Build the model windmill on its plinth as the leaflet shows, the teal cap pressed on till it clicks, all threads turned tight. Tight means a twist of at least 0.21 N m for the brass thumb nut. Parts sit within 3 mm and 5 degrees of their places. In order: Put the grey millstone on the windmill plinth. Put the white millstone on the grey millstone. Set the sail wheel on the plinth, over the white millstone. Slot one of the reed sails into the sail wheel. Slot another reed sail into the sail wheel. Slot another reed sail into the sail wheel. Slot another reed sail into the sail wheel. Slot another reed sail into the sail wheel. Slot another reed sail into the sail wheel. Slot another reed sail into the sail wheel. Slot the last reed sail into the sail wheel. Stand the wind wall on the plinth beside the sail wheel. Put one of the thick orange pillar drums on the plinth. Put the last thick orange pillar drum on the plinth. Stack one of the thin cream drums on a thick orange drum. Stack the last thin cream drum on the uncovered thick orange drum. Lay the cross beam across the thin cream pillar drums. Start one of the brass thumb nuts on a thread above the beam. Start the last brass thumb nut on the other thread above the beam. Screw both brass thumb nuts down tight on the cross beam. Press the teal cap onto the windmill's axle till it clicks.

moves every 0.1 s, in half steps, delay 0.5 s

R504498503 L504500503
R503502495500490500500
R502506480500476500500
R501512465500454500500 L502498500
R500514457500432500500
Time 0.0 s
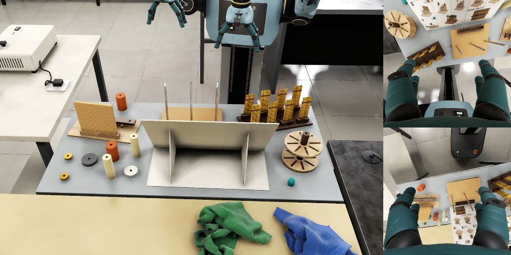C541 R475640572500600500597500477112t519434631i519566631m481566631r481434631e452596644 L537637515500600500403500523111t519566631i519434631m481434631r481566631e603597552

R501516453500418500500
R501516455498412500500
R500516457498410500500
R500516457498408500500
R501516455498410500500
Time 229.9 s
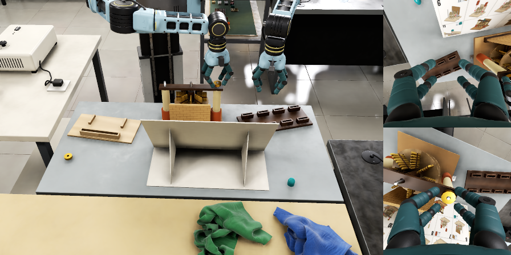C541 R521676522502600502596497528026t519479631i519521631m481521631r481479631e443614523 L564669499500600500403500524040t519528631i519471631m481471631r481529631e585609573

R353522458499478504500
R353528460499466504500
R355530461499456504500
R355534461500448502500
R355540461500444502500e386512538
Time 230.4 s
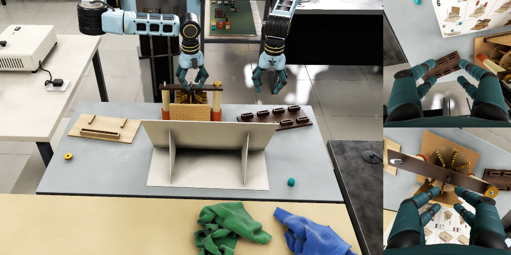C541 R493675512503600502596496529026t519479631i519521631m481521631r481479631e412612515 L564669499500600500403500524040t519528631i519471631m481471631r481529631e585609573

R357544461500440502500
R359546462499436504500
R358550463499432504500
R360552464500432502500
R362558464498432502500
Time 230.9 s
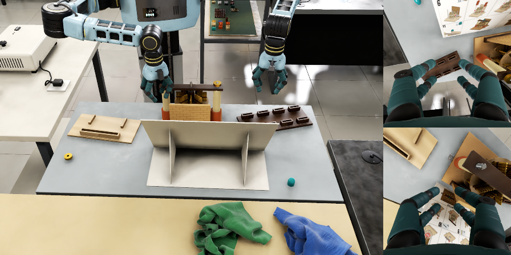C541 R465681504502600502586497551026t519479631i519521631m481521631r481479631e390615518 L564669499500600500403500524040t519528631i519471631m481471631r481529631e585609573

R364562465498432502500e443514550
R366566465498432502500
R368570465498434502500
R370574466498438502500
R374578467498442502500
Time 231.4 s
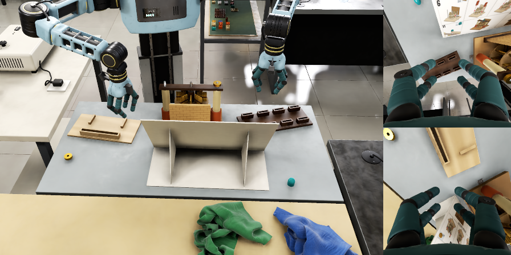C541 R432692494501600502549498587026t519479631i519521631m481521631r481479631e365619531 L564669499500600500403500524040t519528631i519471631m481471631r481529631e585609573

R380580468498448502500
R386582469496454501500
R404572473496464501500
R429556480496476501500
R456538487498486502500
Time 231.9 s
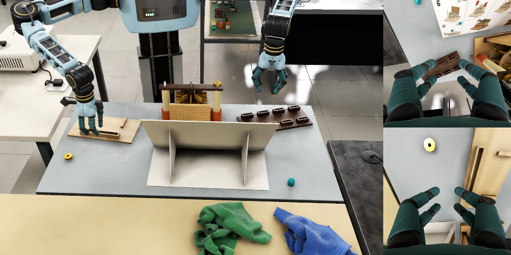C541 R404707486500600501502499600026t519479631i519521631m481521631r481479631e357623540 L564669499500600500403500524040t519528631i519471631m481471631r481529631e585609573

R478524496
R492514500
hold
hold
hold
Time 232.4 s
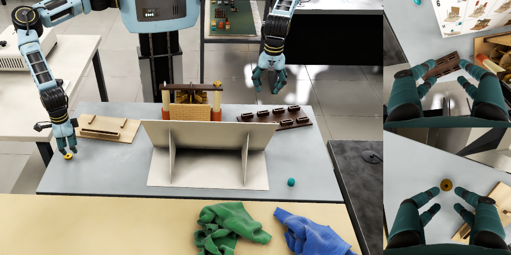C541 R384721481500600501474499597026t519479631i519521631m481521631r481479631e357627540 L564669499500600500403500524040t519528631i519471631m481471631r481529631e585609573

R502510500t500504500i500496500m500495500r500505500
R504520499
R504526501t500504500i500496500m500495500r500505500
R502524500t500504500i500496500m500495500r500505500
R502516502t500504500i500496500m500495500r500505500
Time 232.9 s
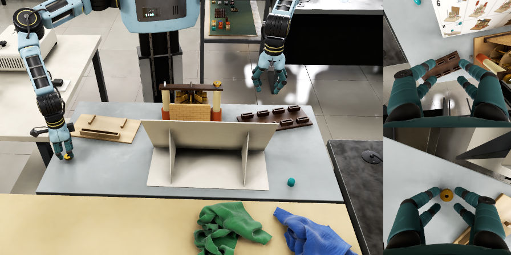C541 R382725480500600500472500596026t519479631i519521631m481521631r481479631e358628540 L564669499500600500403500524040t519528631i519471631m481471631r481529631e585609573

Rt500504500i500496500m500495500r500505500
Rt500504500i500496500m500495500r500505500
Rt500504500i500496500m500495500r500505500
Rt500504500i500496500m500495500r500503500
Rt500504500i500501500m500500499r500500499
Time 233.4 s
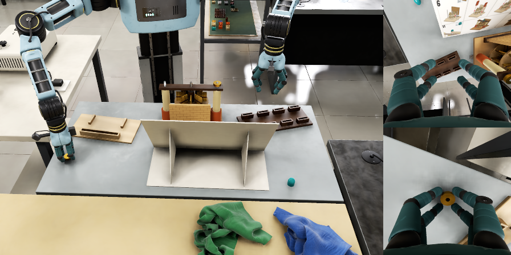C541 R382729479500600500472500596015t519485631i519516631m481515631r481485631e359630538 L564669499500600500403500524040t519528631i519471631m481471631r481529631e585609573

Rt500501500i500499499m500498499r500502499
Rt500504498i500491496m500492496r500510496
Rt500509495i500483493m500484493r500517493
R500498502t500512494i500480491m500480490r500520490
Rm500483491r500517491e505494493
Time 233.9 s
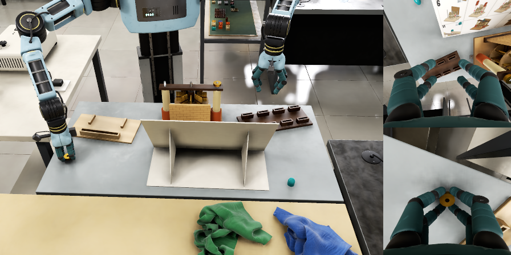C541 R382730480500600500472500596005t519491631i519512631m481509631r481489631e360631538 L564669499500600500403500524040t519528631i519471631m481471631r481529631e585609573

Ri500486493m500486493
Ri500486493
hold
hold
R504478503500490500500 L490500508500484500500t500498500i500503500m500503500r500497500
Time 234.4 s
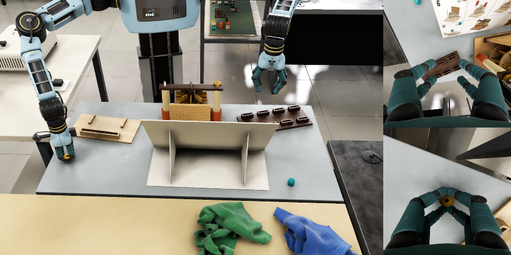C541 R382730479500600500472500596000t520495629i519506629m481502628r481496629e360631538 L564669499500600500403500524040t519528631i519471631m481471631r481529631e585609573

R511456506500474500500 L477502512500466500500t500493499i500510498m500510498r500490498
R531432516500450500500 L466502518502442498500t500497499i500504499m500504499r500496499
R550420526500428500500 L461502521502424500500t500501500i500499500m500499500r500501500
R565420533500414498500 L459502522502412500500m500496501r500504501
R573428535500408498500 L461504521502408500500
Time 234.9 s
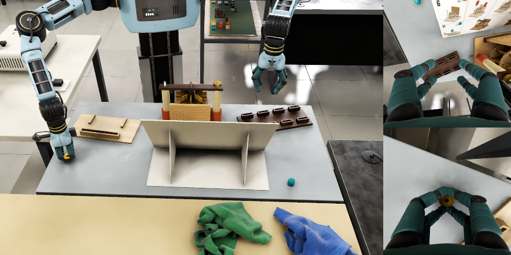C541 R382729479500600500471500596000t520495629i519506629m481501628r481496629e360629538 L563669499500600500402500522040t519528631i519472631m481472631r481528631e585608573

R575438535502404500500 L464504517502408500500
R575444535502404500500 L466504516504408503500e496494497
R573450535502404500500e506484491 L468502516502406502500e496492497
R571452535500404498500 L470502516502406502500e498492500
R569454534500404498500 L470502518502406502500
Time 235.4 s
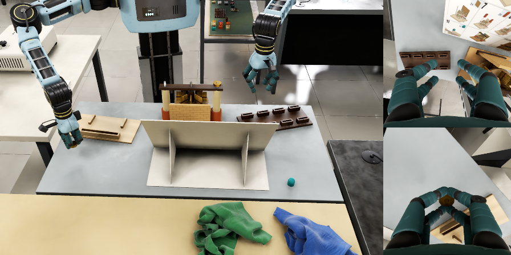C541 R392714484500600499428501569000t520495629i519506629m481501628r481496629e355624542 L555669503500600501405500468036t519527631i519474631m481474631r481526631e585608573

R569456534502404500500 L470502516501406504500
R569458534502406500500 L472502517501406504500
R567460532502406500500 L472504517501408504500
R567460532500406498500 L472504517501408504500
R567460534500406498500e524484472 L470502516500408502500e500492502
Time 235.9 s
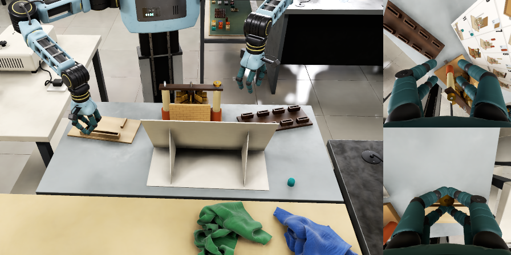C541 R408703491500600499400500504000t520495629i519506629m481501628r481496629e356621541 L548670506497600502448500414037t519527631i519474631m481473631r481527631e585607573

R567460534500406498500 L470502516500406502500e500492502
R567460534500406500500 L470502516500406502500e500492502
R567460534502406500500 L470504516499406504500e498494500
R569460534502404500500 L470504516497408504500
R571458533500404500500 L468504518497408504500
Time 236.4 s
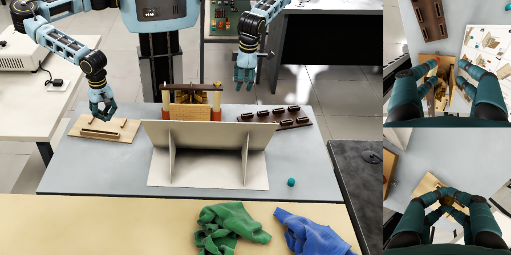C541 R421695497500600500417500444000t520495629i519506629m481501628r481496629e359619538 L543671508494600500509500400037t519527631i519474631m481473631r481527631e585607574

R573458535500406498500 L466504518497406504500
R574456537500406498500 L465504520498406502500
R576456538500406500500e556478464 L464504519498406502500
R582452539500406500500e569472463 L459506520498408502500
R587450542500406500500e575472464 L457506522498412502500
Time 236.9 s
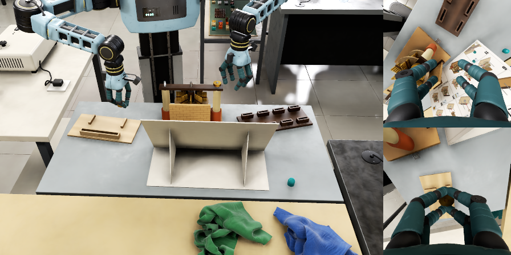C541 R436687504500600500475500403000t520495629i519506629m481501628r481496629e365616531 L536672511495600494571500430037t519527631i519474631m481473631r481527631e585605575

R593446545502410498500e582474466 L461506521498426502500e480486478
R593446545502418498500 L468506518498446502500
R578454540502436498500 L481512513500468502500
R559466530500456500500 L490518508
R533488519500476500500 L497522504
